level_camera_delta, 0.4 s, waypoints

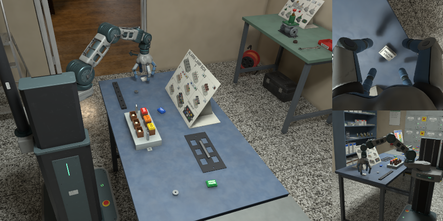R -111 999 1731, -1 100 -1, 89 1 45, 99, tips 0 -59 157, 59 0 157, 0 59 158, -59 0 157. Base. Camera 1045, 2 60 80, 100 -3 0

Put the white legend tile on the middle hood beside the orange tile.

R500511500501500499477t500512500i488500500m500488500r512500500 B500500500
